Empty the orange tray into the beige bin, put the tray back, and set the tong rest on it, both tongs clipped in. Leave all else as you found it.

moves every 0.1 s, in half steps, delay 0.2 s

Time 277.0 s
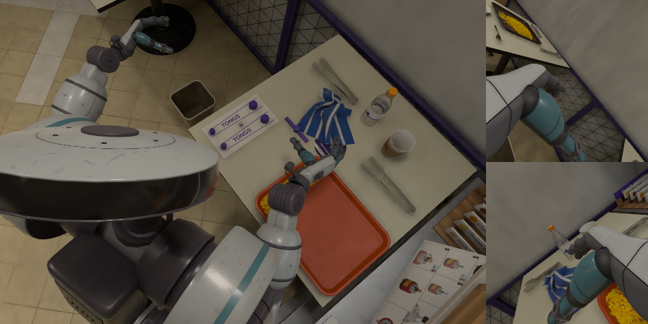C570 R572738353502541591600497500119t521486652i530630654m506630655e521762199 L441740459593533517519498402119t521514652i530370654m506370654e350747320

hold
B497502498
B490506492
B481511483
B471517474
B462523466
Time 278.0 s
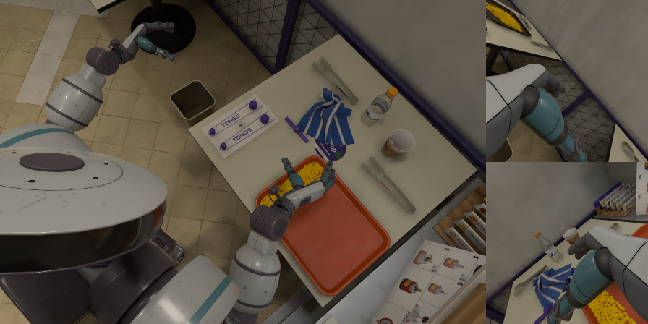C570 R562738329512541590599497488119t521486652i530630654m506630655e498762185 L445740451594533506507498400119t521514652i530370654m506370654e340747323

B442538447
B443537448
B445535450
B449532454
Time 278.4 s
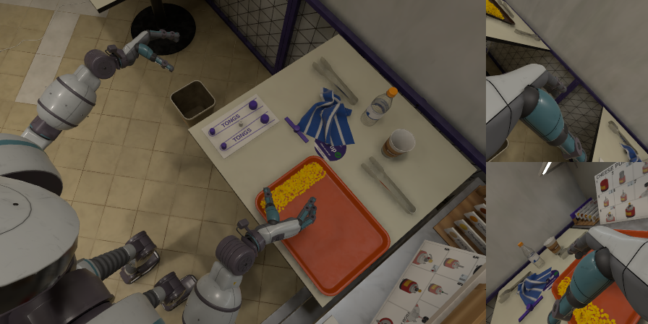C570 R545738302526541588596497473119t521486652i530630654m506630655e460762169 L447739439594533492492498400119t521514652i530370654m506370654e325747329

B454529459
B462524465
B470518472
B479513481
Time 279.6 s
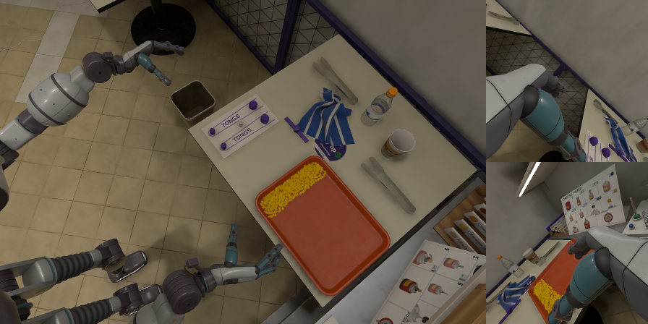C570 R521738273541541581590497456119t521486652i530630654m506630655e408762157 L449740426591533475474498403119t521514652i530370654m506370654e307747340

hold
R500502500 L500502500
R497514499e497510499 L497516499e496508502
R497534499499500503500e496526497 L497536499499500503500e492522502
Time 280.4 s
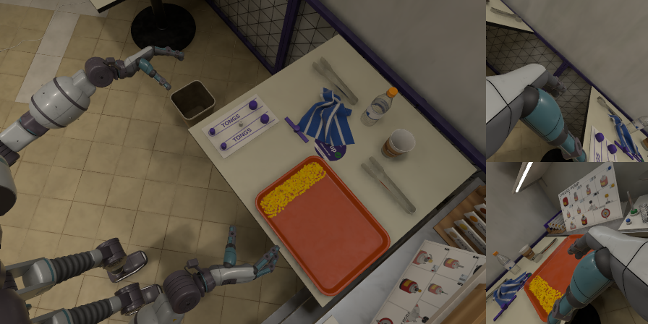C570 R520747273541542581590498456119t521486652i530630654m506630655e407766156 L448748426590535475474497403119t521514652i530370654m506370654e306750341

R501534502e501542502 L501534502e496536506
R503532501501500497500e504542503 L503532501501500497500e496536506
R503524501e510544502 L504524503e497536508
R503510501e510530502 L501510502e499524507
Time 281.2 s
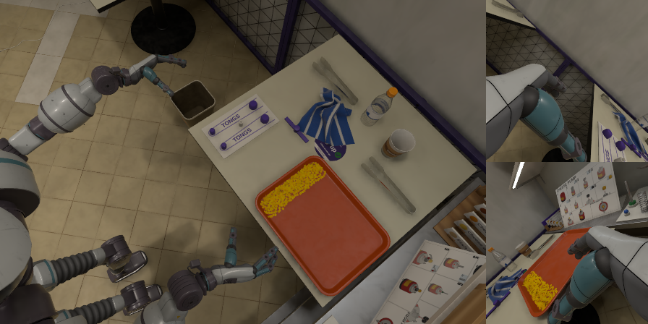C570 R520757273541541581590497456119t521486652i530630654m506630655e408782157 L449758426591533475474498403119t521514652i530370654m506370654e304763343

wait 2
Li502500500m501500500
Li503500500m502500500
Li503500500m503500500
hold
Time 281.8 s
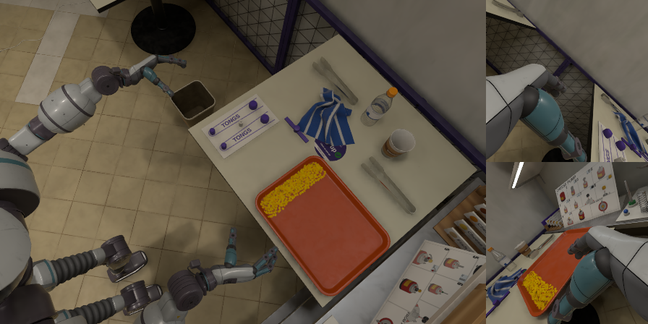C570 R520757273541541581590497456119t521486652i530630654m506630655e408782157 L449759426591533475474498403119t521514652i531371654m506370654e304763343

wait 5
Ri502500500m501500500
Ri503500500m502500500
Ri503500500m503500500
hold
hold
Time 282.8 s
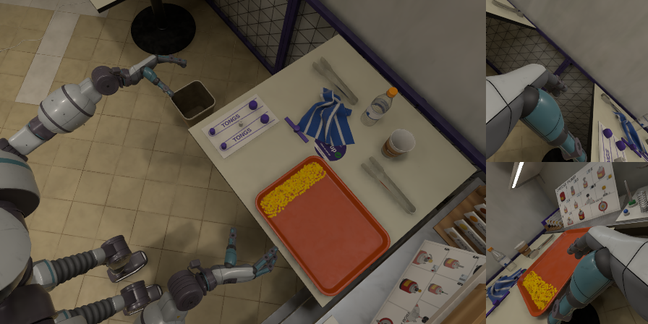C570 R520757273541541581590497456119t521486652i532629654m507630655e408782157 L449759426591533475474498403119t521514652i533371654m509370654e304763343

hold
hold
R503498534503492505500t500501500i500496501m500499500 L520486486489502501500t500499500i500504501m500501500
R508496567504482513500t500504501i500492501m500495500e575508522 L542472471479506501500t500496501i500508501m500505500
R514496593505476520500t500507501i501490501m500492500e609506532 L560460463471510500500t500492501i501510501m500508500
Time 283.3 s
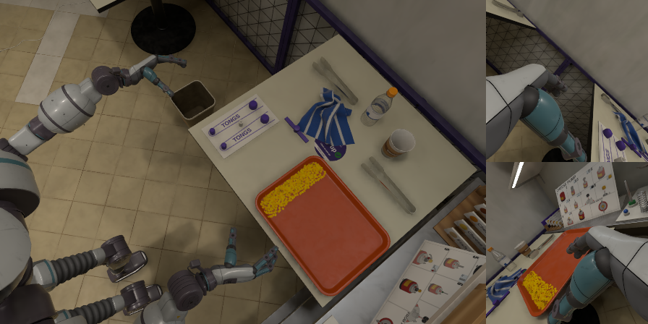C570 R520757273541541582590497457119t521486652i533629654m509630655e408782157 L449759426591533475474497403119t521514652i533371654m509370654e304763343

R517496605507474523500t500510501i501490500m500490500e619504541 L569456458468512502500t500490501i501510500m500510500
R515494610506472526500t500511501i500490500m500489500e627500552 L572450452465512506500t500489501i500510500m500511500
R517490609504470527500t500511500i500490500m500489500 L572448450465512506500t500489500i500510500m500511500
R522486602500470529500t500511500i500489500m500489500 L572448448466512507500t500489500i500511500m500511500
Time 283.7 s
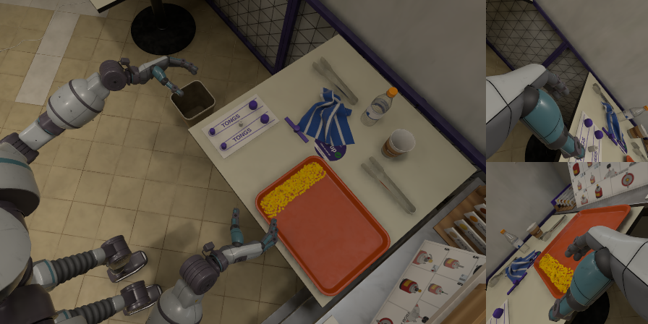C570 R522756294521541589595512472103t522495653i534617655m509621654e426783165 L461750417588527462468476408103t522504653i534383655m509379654e312764349

R528484595499472529500t500511500i500489500m500489500 L575448444467514509500t500489500i500511500m500511500
R538484584495474531500t500511500i500489500m500489500e624468569 L577450443468514511500t500489500i500511500m500511500
R550482572491478531500t500511500i500490500m500489500e624458569 L576452441468514513500t500489500i500510500m500511500
R565476553487482533500t500510500i500489500m500489500 L577452439469514515500t500490500i500511500m500511500
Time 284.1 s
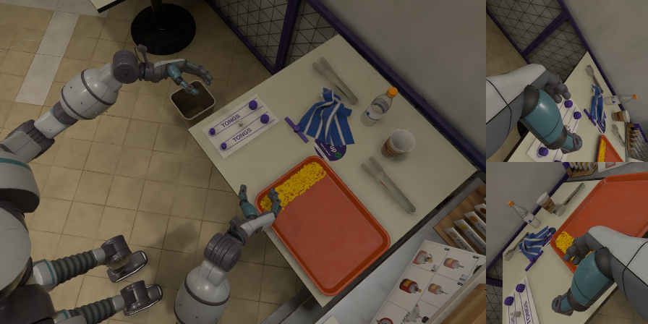C570 R526754315494542590594532491076t522509653i534603655m509607654e451781179 L476739405583521448463452420076t522491653i534397655m509393654e325763361

R582474536485486534500t500509500i500489500m500489500 L578456436473514517500t500491500i500511500m500512500
R597470513482492531500t500509500i500489500m500488500 L579460433474514519500t500491500i500511500m500512500
R607470493478496528500t500509500i500494500m500489500 L578464432475514521500t500491500i500506500m500510500
R610470474478502524500t500510500i500496500m500495500 L579470429478516524500t500490500i500504500m500505500
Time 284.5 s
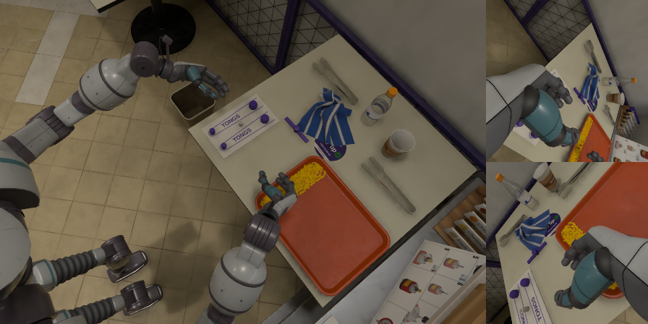C570 R539750325473546585585553498051t522521653i534590655m509593655e475772193 L492730391576518437463432436050t522479653i534410655m509407655e342758372

R608472462478506519500t500503500m500497500 L580474426482514527500t500497499i500504499m500502499
R604476453481508516500t500504500e571432510 L579482424485512529500t501483496i499510497m500509497
R600478445482510513500t500502499i500498499m500497499 L579492424488512535500t500499500i500500499m500501500
R595484439481510511500t500508498i500496499m500495499 L576502423492510535500t500495499i500501500m500502500
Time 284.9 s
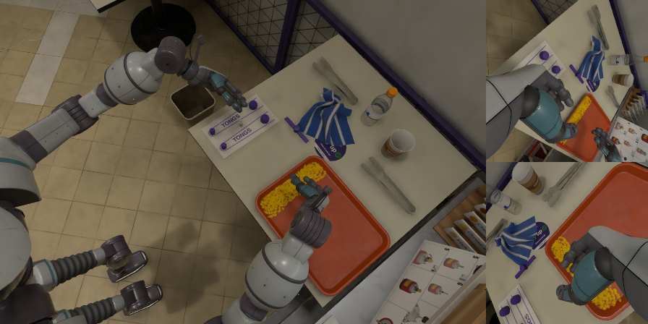C570 R561744319466553578574566488035t522529654i534584655m509585655e494758202 L508724376566519428471417452034t522470653i534417654m509415654e365752380

R591488434480510509500t500501500i500501500m501500500 L573510425498508537500t499506502i501494502m500496502
R587494427479512508500i500502500 L568520430502506537500i500497501
R583496423479512508500 L567526432507502537500
R576504417479510508500m500501500 L563534437510500535500
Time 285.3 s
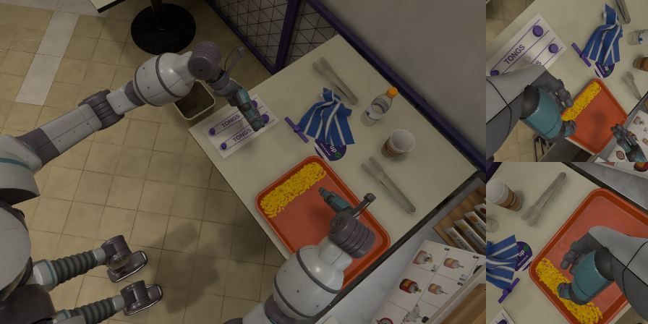C570 R581742306466560573567570474029t522533653i534583654m509582654e506745202 L523726361555531422491410457029t522466653i534417654m509417654e390745382

R572508414478510506500 L558540441515498535500e588450493
R564514412478510506500 L552544446518494533500e576440501
R558516408476510505500 L548546453521492530500e572436501
R552524404476508505500 L545548456523490529500e572442492
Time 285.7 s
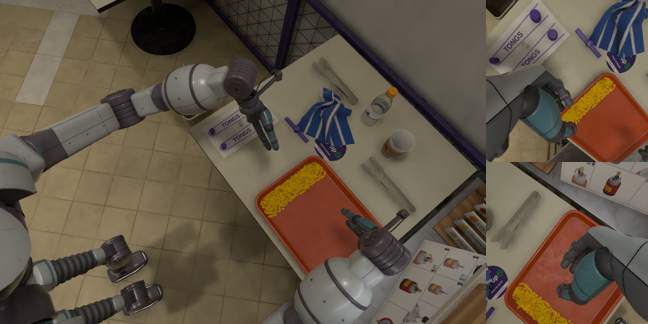C570 R597743288467568566560568459033t521531653i534584654m509584654e514735199 L536735348545550426514414451032t521468653i533416655m509416655e411737379

R548526402477508507500 L544548461524488526500e570442489
R541530401477508507500 L541548465525486524500e570454475
R536528403477508507500 L537546471526486521500e569468463
R526528416478508506500 L531538472524488517500
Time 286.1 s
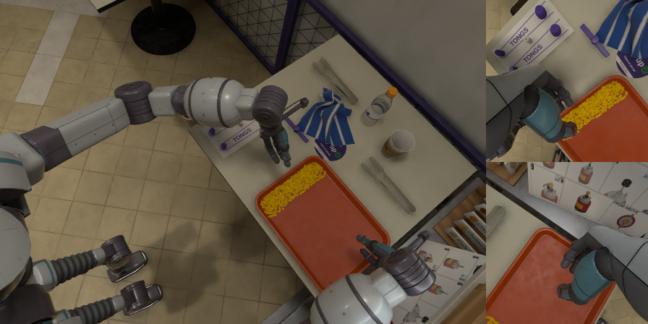C570 R608748267467576556554564445033t521531653i534584654m509584654e518727194 L545746340538569439535428440032t521468653i533416655m509416655e426724378

R520520435485506505500 L524528480519490513500
R510510466 L513516489
R503502488496500500500 L503506496504498503500
R498500501497500499500
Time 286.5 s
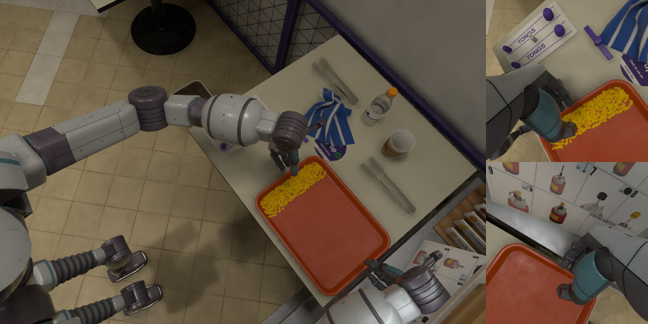C570 R613754251466581547548558435033t521531653i534584654m509584654e520722189 L551753336534582453548442434032t521468653i533416655m509416655e439719371

hold
R501506502 L501506502
R504526503 L500526504
R504548505 L498550510
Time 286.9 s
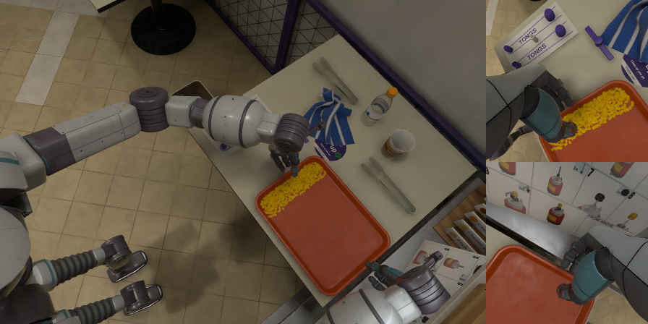C570 R613754250466582546548557434033t521531653i534584654m509584654e520722189 L551754336534582454548443434032t521468653i533416655m509416655e440719370

R504564505e492516502 L497564512
R504566505e492516502 L500564513
R504558503 L499558507
R501548502 L497550504
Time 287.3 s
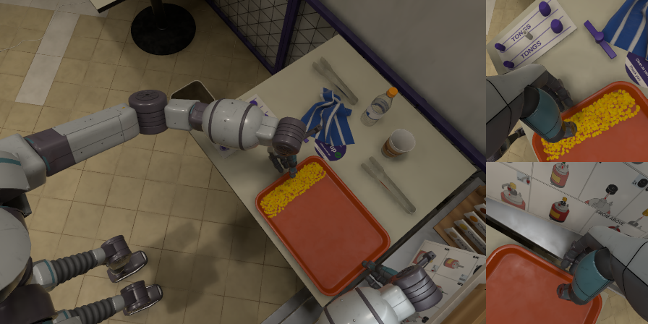C570 R614764251466582546548558434033t521531653i534584654m509584654e519724190 L551764338534582454548443434032t521468653i533416655m509416655e438723369

R500538500 L498538501
R500530500 L498532501e494508501
R500516500 L500518500
R500506500
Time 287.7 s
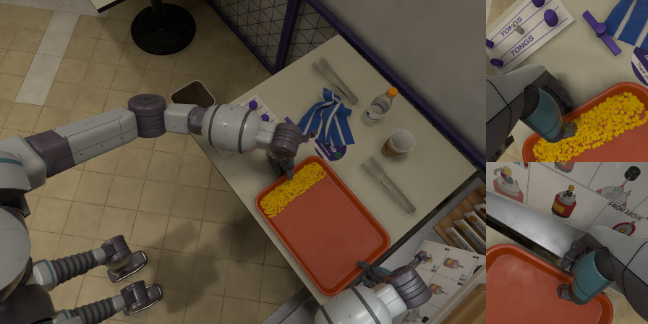C570 R614774251466582546548558434033t521531653i534584654m509584654e518727191 L550774339533582453548443434032t521468653i533416655m509416655e436727368

hold
hold
R495504507t500502500m500499501 L507504492t500497500i500501500m500502500
R491506513t500506500i500496501m500496501 L513508485t500494500i500505500m500505500
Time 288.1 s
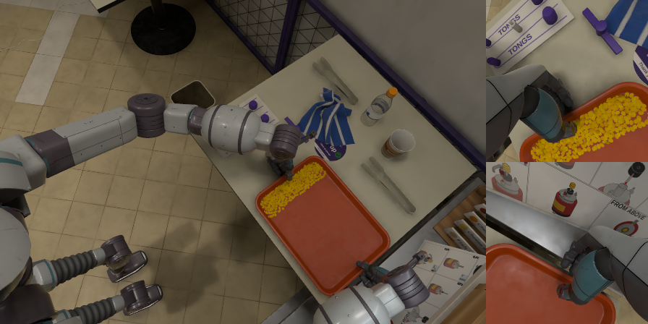C570 R614775251466582546548557434032t521531653i534584654m509584654e518728191 L550775339534582454548443434032t521468653i533416655m509416655e435727369

R490506516i500496500 L512510483t500494500m500505500
R493508512t500505500i500496500m500495500 L508510489t500495500i500505500m500505500
Rt500504500i500494500m500500499 L504508494t500495500i500505500m500499500
R501506502t500504500i500501500 L501508497t500495500i500502500
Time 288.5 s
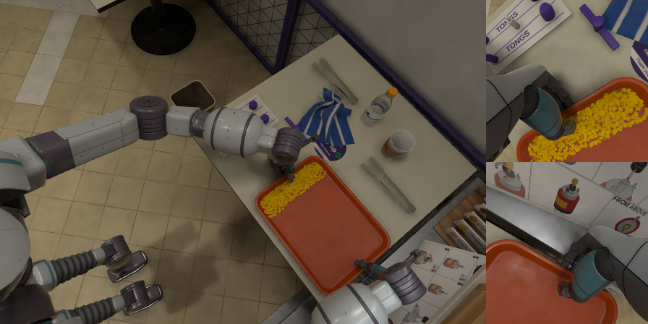C570 R613775253467582546548557434024t522537653i534581655m509580655e517729191 L552776337533582454548443433022t521463653i533420655m509421654e437727367

R502506499t500504500i500502500m500502500 Lt500495500i500499500
R503504496t500504500 L500508500t500495500
Rt500505500 L498508501t500495500
R505504496t499505500 Lt500495500
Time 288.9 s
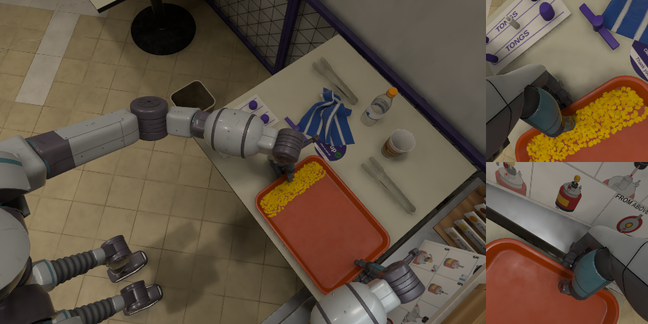C570 R613776254466582546548557434017t522541653i533579654m509579654e517729192 L552776337533582454548443433015t521457653i534421655m509422654e438727366

Rt499505500 Lt500495500
R503504496t500505500 Lt500495500
Rt500505500 Lt500498499i500501500m500499501
R503502496t500501500m500501501 L500506500t501490496i499506499m500503499
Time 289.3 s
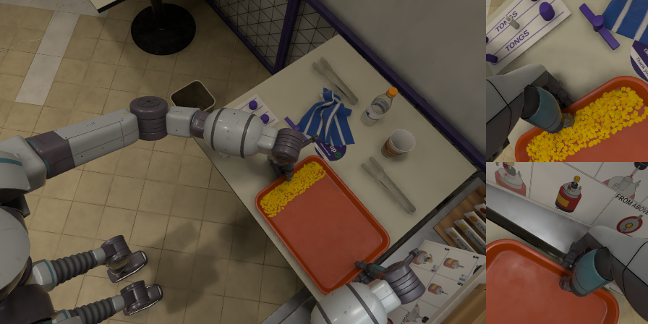C570 R613776254466582546548557434011t521547653i533578654m509578654e517729192 L552777337534582454548443433009t522452654i533421655m509423653e437728366

R503494496t501505497i500499500m500498499 L500496500t502482492i499510497m500507497
R503480496t502514494i499494499m499493498 L500482500t503476489i498513496m499510496
R501460497t503524490i499489497m499488495 L500462500t502480491m499510496
R499444498t502522490i499489496m499488495 L498446501t502480491m499510496
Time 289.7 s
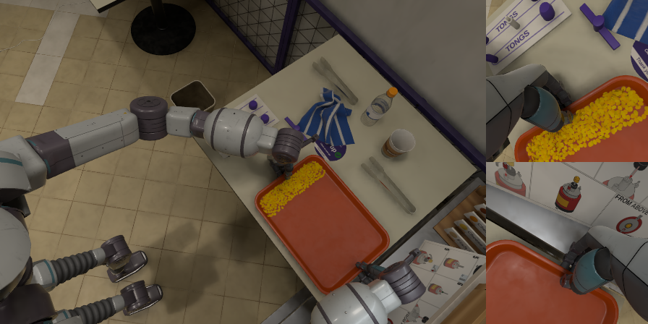C570 R613776253466582546548557434006t522552652i533579654m509578654e517729192 L552776337533582454548443433000t522445651i533425654m509425653e437728366

R497438499i499489496 L495440503i499512496e503476512
R493442503t502520491m499489495 L488442508500498500500e498476519
R469456519500498500500 L459456520500496500500
R441474535498496501500e489518485 L427474533500496500500
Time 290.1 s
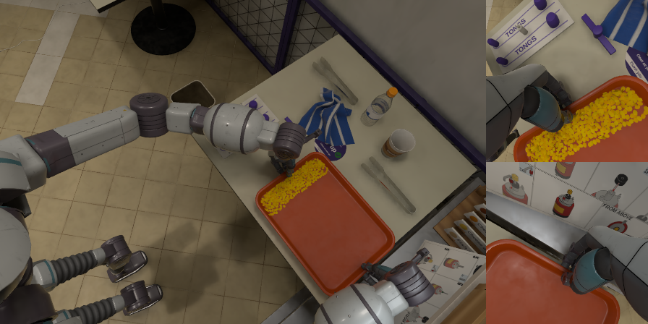C570 R613765254466582547548558434000t522556651i533576653m509575653e518726191 L552766336534582454548443434000t522445651i533426654m508426653e438725368

R423478548498494501500e484524485 L405482543500496500500
R420474550500494500500e492508473 L402476545500496500500e417494568
R420476547500494500500e502488462 L401478543499496503500e416478571
R425480543498494501500e508470456 L405478539499496503500e417478564
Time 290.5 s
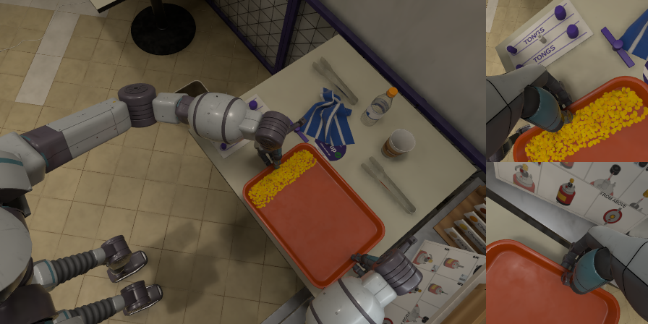C570 R600759262465582546550557435000t522556651i533576653m508575653e517729188 L537760343536582455550442435000t522445651i533426654m508427653e428725376

R438484536e510468466 L421484534499496503500e428474554
R453486527501496502500e509474478 L440488527e446468546
R476492514e507484488 L467492518501498502500e469474528
R492498502 L486496509
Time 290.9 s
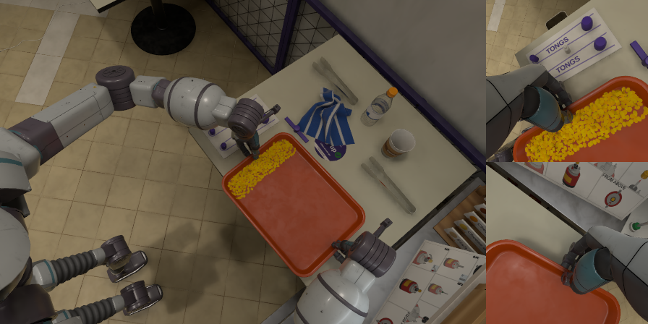C570 R586755271465582544552557436000t522556651i533576653m508575653e517725181 L520756349538581456552442437000t522445651i533426654m508427653e412721389

hold
R505498496498500501500
R503496496
hold
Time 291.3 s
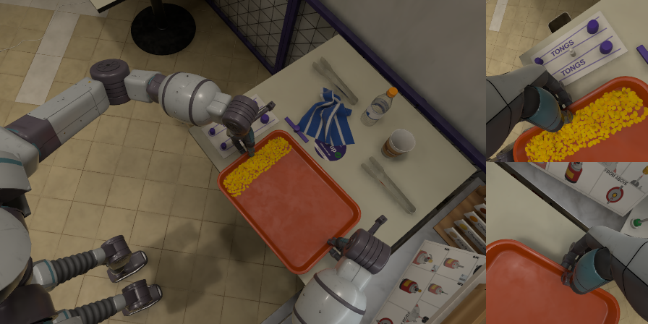C570 R583755272463582545553558438000t522556651i533576653m508575653e518724179 L517756350538582456553442438000t522445651i533426654m508427653e408718393

hold
hold
B499501499
B498503498
B496506496
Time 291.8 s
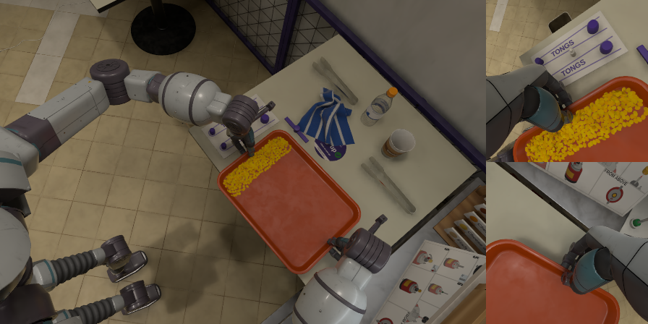C570 R583755272463582544553558437000t522556651i533576653m508575653e518724179 L517756351537582456553442438000t522445651i533426654m508427653e408718393

B495508495
B493510493
B491512492
B490515490
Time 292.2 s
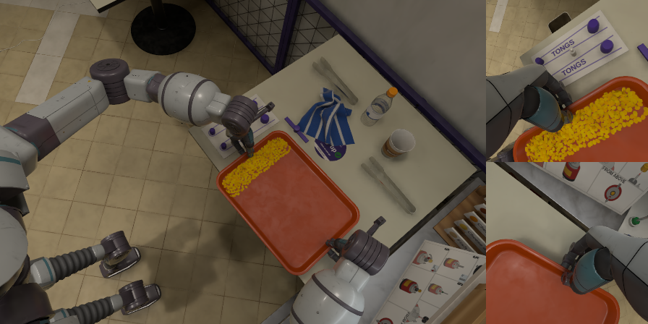C570 R581755271464582545552558437000t522556651i533576653m508575653e515724179 L516756350537582456552442437000t522445651i533426654m508427653e407718394

B489517488
B487519487
B486521486
L496498502 B485523485
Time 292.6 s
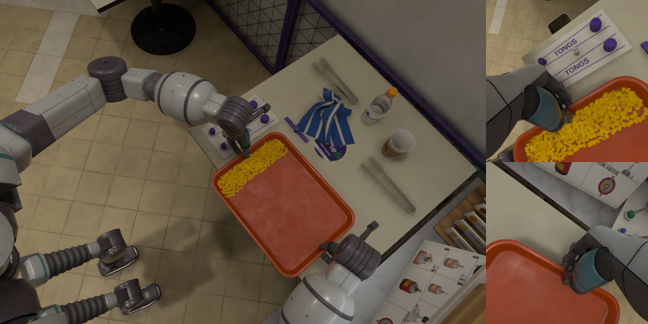C570 R576755268465582546550558435000t522556651i533576653m508575653e507724178 L513756349536582455550442436000t522445651i533426654m508427653e405718396

B484525483
B482527482
Rt501519491 B481529480
B480530479
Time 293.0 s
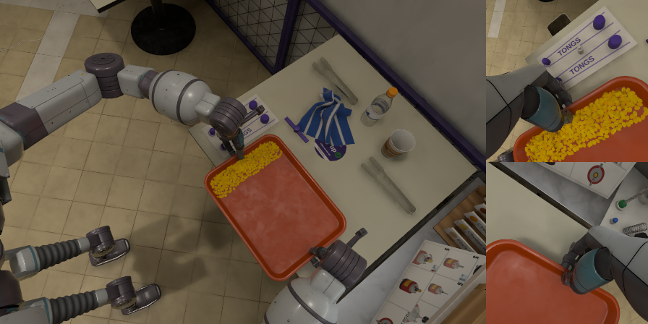C570 R567755264467582547547558433000t522556651i533576653m508575653e494724177 L508756348534582453547442433000t522445651i533426654m508427653e402718399

B479532478
B478533478
B477535477
B476536476
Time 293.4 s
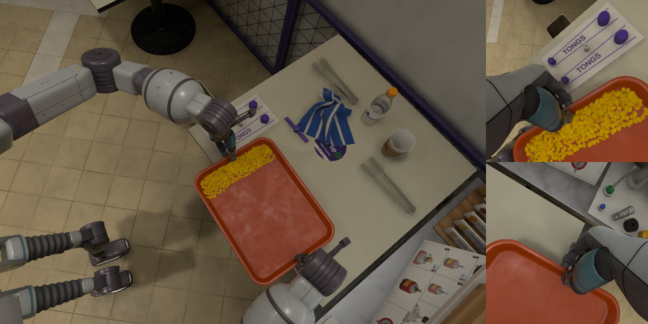C570 R555755260470582549543558431000t522556651i533576653m508575653e477724177 L501756347531582451543442431000t522445651i533426654m508427653e399718404

B475537475
B475538474
B474539473
B474540473
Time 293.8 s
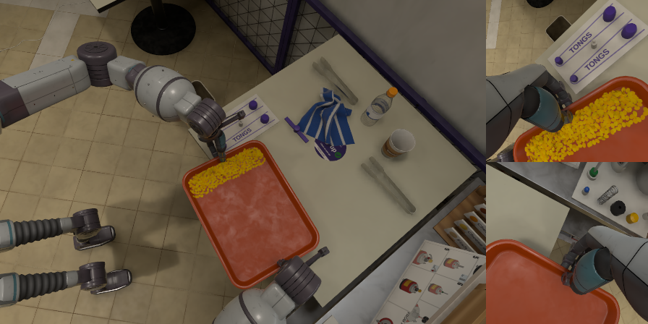C570 R540755255473582551538558428000t522556651i533576653m508575653e456724178 L492756346527582449538442428000t522445651i533426654m508427653e394718410

B473541472
B473542472
B472543472
B472543472
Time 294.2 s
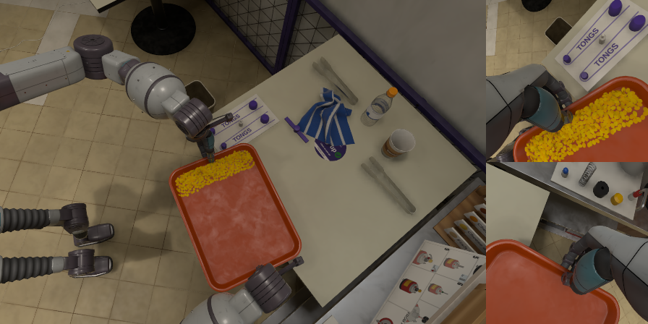C570 R523755251477582553532558425000t522556651i533576653m508575653e434724181 L483756345523582447533442425000t522445651i533426654m508427653e390718417

B472543471
B472542471
B472542471
B472543471
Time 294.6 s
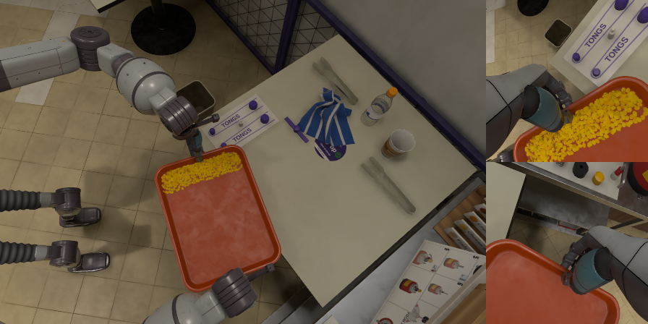C570 R505755249482582555526558422000t522556651i533576653m508575653e410724186 L472756346519582445526442423000t522445651i533426654m508427653e386718425

B472543471
B473542472
Rt501518492i498488496m500489495 B473541472
B473541472
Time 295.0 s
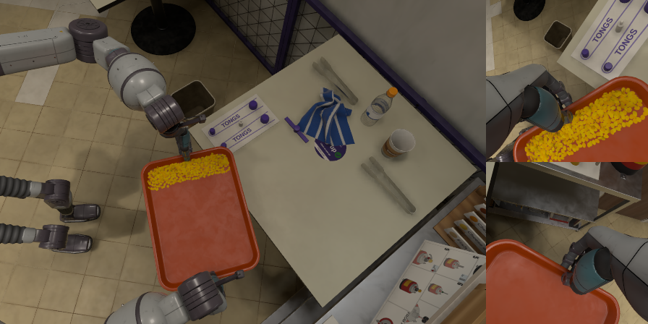C570 R486755247487582556519558421000t522556651i533576653m508575653e387724193 L462756347514582444519442421000t522445651i533426654m508427653e383718433

B474540473
B474539474
B475538474
B476537475
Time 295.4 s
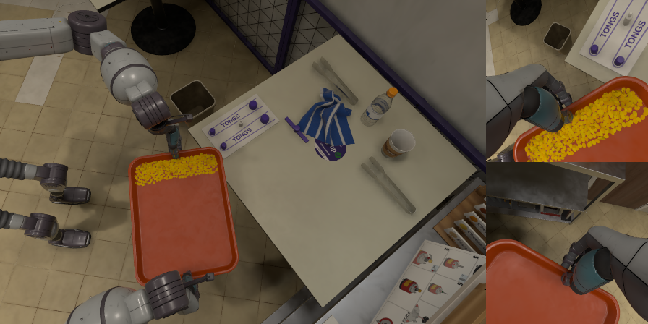C570 R469755247491582557513558419000t522556651i533576653m509575653e365724202 L453756349509582443513442419000t522445651i533426654m508427653e381718441

B477536476
B477535477
B478533477
B479531479
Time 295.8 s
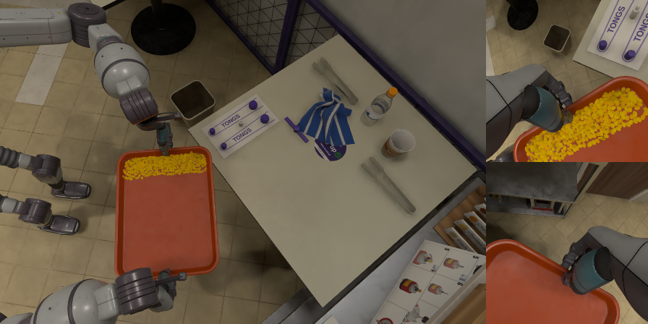C570 R453755249496582557507558419000t522555651i533576653m509575653e346724211 L444756351505582443507442419000t522445651i533426654m508427653e380718449

B480530480
B481528481
B482526482
B484524483
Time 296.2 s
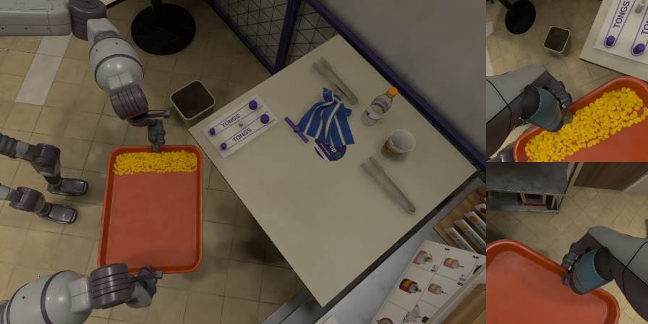C570 R439755252499582558502558418000t522555651i533576653m509575653e330724220 L437756354502582442502442418000t522445651i533426654m508427653e379718456

B485523485
B486521486
B487519488
B489516489
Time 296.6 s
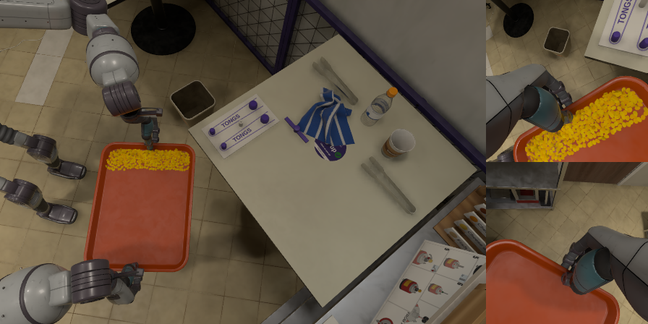C570 R428755254502582558497558418000t522555651i533576653m509574653e318724228 L431755356499582442498442418000t522445651i533426654m508427653e378718461

B491514490
B492512492
B493510493
B495507495
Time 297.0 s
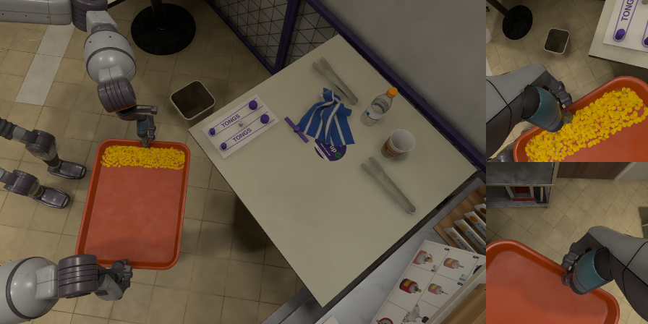C570 R421755256504582557495557418000t522555651i533576653m509574653e310724234 L428755358497582442495442419000t522445651i533426654m508427653e378718464

B497505496
B498503498
hold
hold
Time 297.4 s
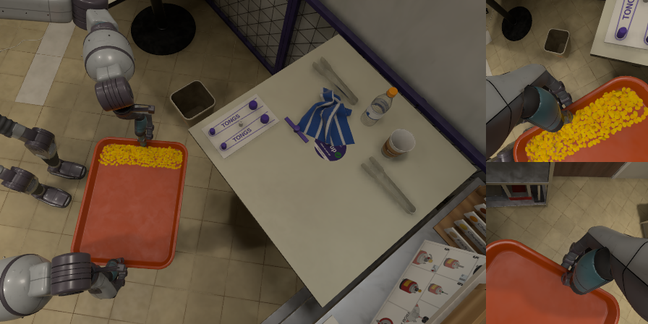C570 R418755257505582557493557418000t522555651i533576653m509574653e306724237 L426755359496582442494442419000t522445651i533426654m508427653e378718466

Lt502480492i498512496m500510496
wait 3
R500500500500500500500 L500500500500500500500
R498508501e501516506 L498508501e496520495
R498520501e504536513 L498520501e490548489
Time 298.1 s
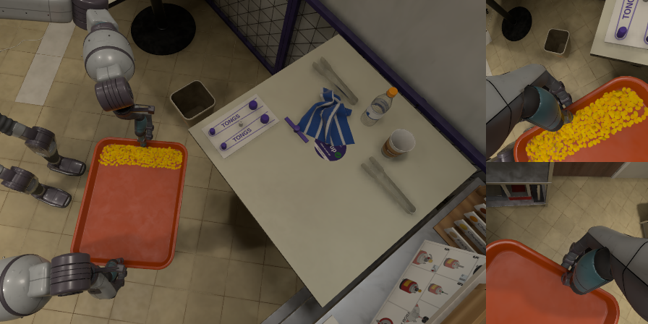C570 R418755257505582557493558419000t522556651i533576653m509575653e306724237 L426756359496582442494442419000t522445652i533426654m509427653e378718466

R498534501e506556517 L498534501e488572484
R500544500e509566518 L501542502e489580481
R500552500e507570519 L500552500e487586482
R500548500e508564516 L500548500500500500500e490580483
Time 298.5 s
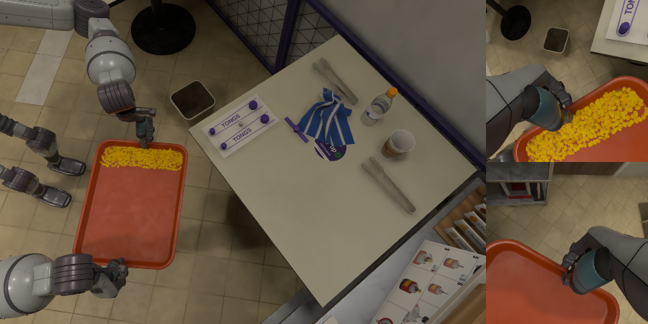C570 R418761257505582558493558419000t522556651i533576653m509575653e306731239 L426761359495582442494442419000t522445651i533426654m509427653e376727464

R500544500e507560514 L499546503e490572485
R500538500498500501500t500517493e507554510 L500538500e494564487
R499542498e507554510 L498542501e494562487
R500540500e506550508 L501538502e497556490
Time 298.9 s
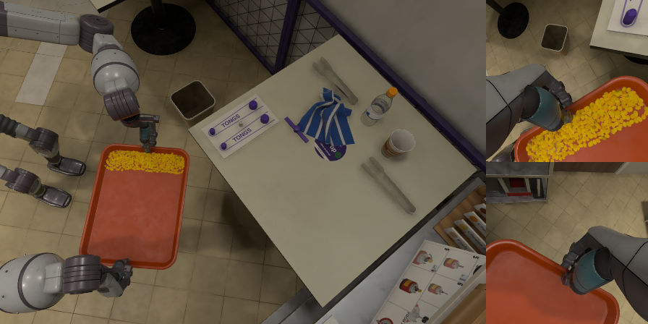C570 R418771257505582558493558419000t522556651i533576653m509575653e307745243 L426772359495581442494442419000t522445651i533426654m509427653e374744461

R500542500e504548505 L501542502e500548496
R499536498e504542498 L500536500e505542497
R499538498e503542496 L500538500e506542499
R499540498e502542495 L500540500e507542501
